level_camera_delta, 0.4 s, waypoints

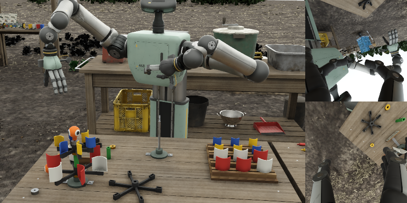R -451 417 1468, 0 100 1, 67 1 -75, 126, tips 0 -75 145, 23 74 147, 0 74 147, -23 74 147. L 2 343 1407, -66 43 61, -75 -40 -53, 38, tips 0 29 129, 23 -103 129, 0 -27 130, -23 -101 131. Base. Camera 1550, 0 31 95, 100 -1 0

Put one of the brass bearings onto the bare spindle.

R499500501r500500500 L370507568506503446501t500500500i500500500m500500500r500497497
